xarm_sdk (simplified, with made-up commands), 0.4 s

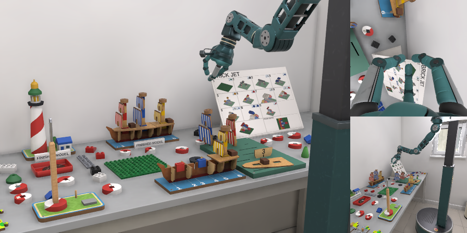R 654 111 1036, 62 14 -78, 75 -41 52, 18, tips 0 -17 153, 15 9 152, -15 8 152. Base. Camera -1066 794 1342, 92 -29 -25, -29 -96 1
arm.set_servo_cartesian([653.5, 110.9, 1036.5, 146.2, -21.1, 74.8])
arm.set_gripper_position(101)
arm.move_thumb(0.0, -17.3, 152.6)
arm.move_index(14.7, 8.5, 152.2)
arm.move_middle(-14.7, 8.5, 152.2)
base.move(0.0, 0.0, 0.0)

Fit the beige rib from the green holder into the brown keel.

arm.set_servo_cartesian([625.5, 69.8, 985.3, 148.3, -14.0, 89.3])
arm.set_gripper_position(105)
arm.move_thumb(0.0, -17.8, 152.6)
arm.move_index(14.8, 9.0, 152.3)
arm.move_middle(-14.8, 9.0, 152.3)
base.move(-0.1, 0.0, 0.0)
